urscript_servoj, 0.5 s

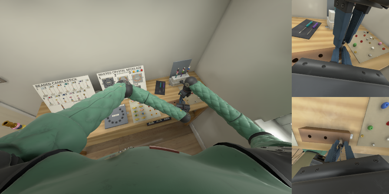R joints 13 47 -30 113 48 -96 5, 613 -357 105, 0 0 -100, 53 -85 0, 25. L joints 60 -9 -120 85 -10 -88 -65, 604 -355 73, 92 -20 -33, -21 -98 0, 10. Torso joints 901. Base. Camera 133 -10 848, 56 -2 -83, -4 -100 0
servoj([0.2348, 0.8285, -0.5221, 1.9667, 0.8302, -1.6798, 0.0851]) # right
rq_move(196) # right
servoj([1.0451, -0.1598, -2.0988, 1.4780, -0.1822, -1.5328, -1.1324]) # left
rq_move(233) # left
set_torso([0.901])
set_base([0.000, 0.000, 0.0000])

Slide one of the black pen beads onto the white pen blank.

servoj([0.2573, 0.8441, -0.5024, 2.0101, 0.8674, -1.7307, 0.1059]) # right
rq_move(195) # right
servoj([1.0435, -0.1590, -2.0970, 1.4770, -0.1728, -1.5266, -1.1360]) # left
rq_move(255) # left
set_base([0.000, 0.000, -0.0002])
